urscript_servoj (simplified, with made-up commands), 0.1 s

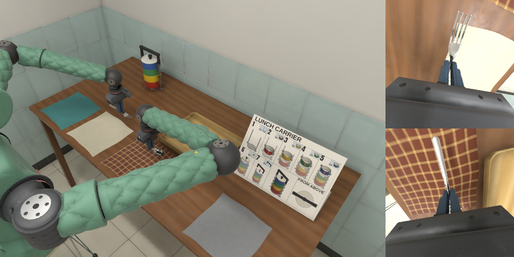R joints 93 30 -106 114 86 -75 -6, 654 -2 861, 0 0 -100, 100 0 0, 5. L joints 100 56 -113 110 90 -74 -37, 725 312 882, 0 0 -100, -100 0 0, 6. Torso joints 639. Base. Camera 13 -840 1931, 55 49 -68, 66 -75 -1
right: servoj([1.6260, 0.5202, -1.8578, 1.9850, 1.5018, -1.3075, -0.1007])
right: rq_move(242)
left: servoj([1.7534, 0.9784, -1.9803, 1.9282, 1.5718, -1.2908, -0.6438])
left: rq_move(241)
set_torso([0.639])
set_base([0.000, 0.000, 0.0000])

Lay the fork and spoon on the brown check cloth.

right: servoj([1.6083, 0.5131, -1.8657, 1.9799, 1.4810, -1.2982, -0.0933])
right: rq_move(255)
left: rq_move(255)
set_base([0.000, 0.000, -0.0001])
